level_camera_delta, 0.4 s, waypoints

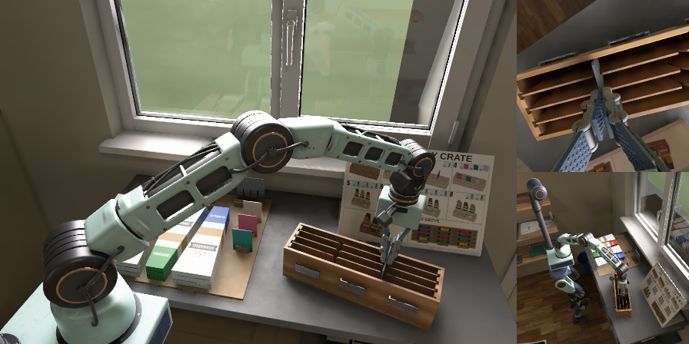R 319 702 687, -1 100 0, -89 0 46, 2. Base. Camera 846, 0 55 84, 100 1 0

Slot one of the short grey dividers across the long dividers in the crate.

R500518500500501499499 B499500500
